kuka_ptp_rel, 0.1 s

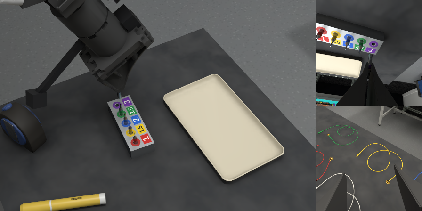R joints -36 -9 150 8 33 110, 369 -317 910, 72 52 -47, 67 -70 25, 75. L joints -5 -17 132 37 88 -4, 323 319 870, 46 1 -89, -1 100 0, 5. Camera 142 -170 1431, 30 57 -76, 88 -48 -2

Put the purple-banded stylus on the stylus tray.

L: PTP_REL {A1 1.82, A2 4.07, A3 -3.60, A4 -0.59, A5 0.20, A6 0.35}
L: GRIP(0.0)
